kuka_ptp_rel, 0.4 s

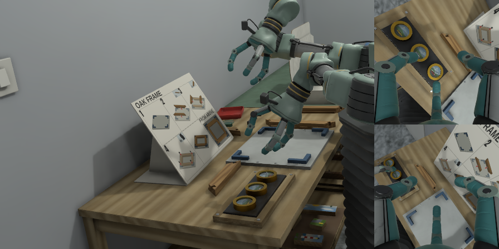R joints 103 38 -59 121 -146 128 -49, 502 -135 290, 65 17 -74, -3 -97 -26, 77, tips 0 -48 147, 40 23 147, -40 23 147. L joints 101 33 -86 126 99 -105 -93, 514 81 135, 59 -13 -80, 60 -59 54, 80, tips 0 52 147, 40 -23 147, -40 -23 147. Torso joints 250. Base. Camera 801 1250 571, -7 -96 -29, -98 11 -14

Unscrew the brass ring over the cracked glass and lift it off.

R: PTP_REL {A1 1.32, A2 0.21, A3 -2.63, A4 1.19, A5 -0.60, A6 -0.93, A7 2.55}
R: GRIP(73.7)
R: SET_thumb({thumb_x 0.0, thumb_y -0.5, thumb_z -0.2})
R: SET_index({index_x -0.2, index_y 0.7, index_z 0.0})
R: SET_middle({middle_x 0.2, middle_y -0.7, middle_z 0.0})
L: PTP_REL {A1 -4.14, A2 -7.80, A3 1.02, A4 -16.14, A5 15.70, A6 -4.89, A7 -37.70}
L: GRIP(80.3)
L: SET_thumb({thumb_x 0.0, thumb_y -0.5, thumb_z 0.0})
L: SET_index({index_x 10.6, index_y -6.3, index_z 2.2})
L: SET_middle({middle_x -10.7, middle_y -6.3, middle_z 2.2})
